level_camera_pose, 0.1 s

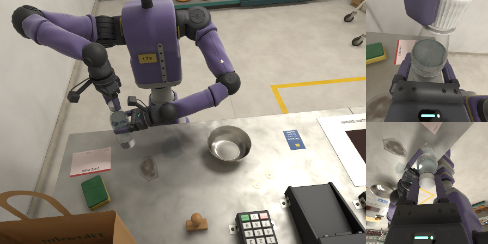R -247 554 550, 0 100 -1, -77 1 64, 32. L -249 649 550, -97 25 -1, -1 0 100, 60. Camera 766, -4 76 64, 100 5 0
R438639388500600499423501564032 L438662387403525499499500600060

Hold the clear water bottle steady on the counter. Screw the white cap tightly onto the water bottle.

R438639388500600500457500590025 L437662387403525499499500600053
